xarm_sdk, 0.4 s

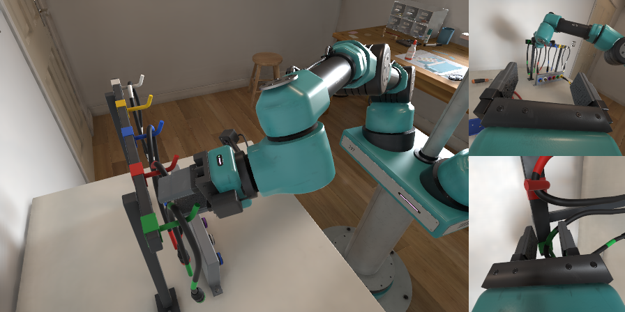R 856 196 353, 93 -21 -32, -34 -8 -94, 39. L 348 405 339, 85 -46 28, -47 -88 0, 94. Camera 864 480 665, -25 -72 -65, -94 33 1
right.set_servo_cartesian([855.6, 196.3, 352.7, -108.6, -8.5, -99.7])
right.set_gripper_position(352)
left.set_servo_cartesian([347.6, 405.3, 339.1, -0.7, -74.0, 152.4])
left.set_gripper_position(850)

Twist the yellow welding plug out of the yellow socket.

right.set_servo_cartesian([792.8, 186.6, 333.0, -109.7, -10.2, -98.9])
right.set_gripper_position(289)
